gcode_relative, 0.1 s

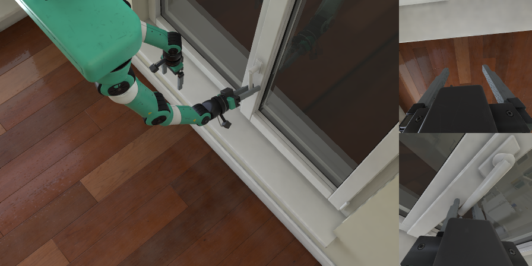R 499 -309 667, 98 -13 -15, 0 -78 63, 28. L 332 -49 569, 0 0 -100, 0 -100 0, 80. Base. Camera -339 -827 2316, 31 28 -91, 75 -66 5

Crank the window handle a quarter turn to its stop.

T1 G91 G1 X-0.3 Y-5.8 Z3.0 A-3.7 B0.0 C-0.4 S0.0
T2 G91 G1 X0.3 Y0.1 Z0.1
